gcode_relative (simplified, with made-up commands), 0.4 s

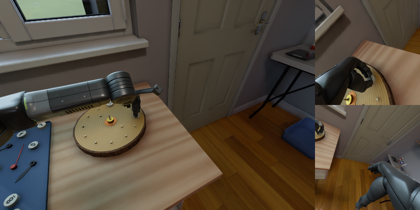R 298 -380 362, 1 0 -100, 100 0 1, 96, tips 15 -12 123, 21 106 124, 4 106 125, -13 107 122, -28 104 102. L 610 118 57, 2 0 -100, -99 -12 -2, 10, tips 15 -33 125, 24 -58 125, 6 -58 125, -10 -41 66, -21 -39 60. Base. Head 3 29. Camera 183 3 465, 76 5 -65, 5 -100 -1

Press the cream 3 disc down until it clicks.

T2 G91 G1 X0.0 Y-0.5 Z3.3 A0.2 B0.1 C0.0 S3.0
T2 M100 (thumb) 0.2 -6.9 -1.7
T2 M100 (index) -0.6 2.3 -1.1
T2 M100 (middle) -0.3 3.6 -1.3
T2 M100 (ring) 0.0 0.1 -2.0
T2 M100 (little) -0.2 0.0 -2.0
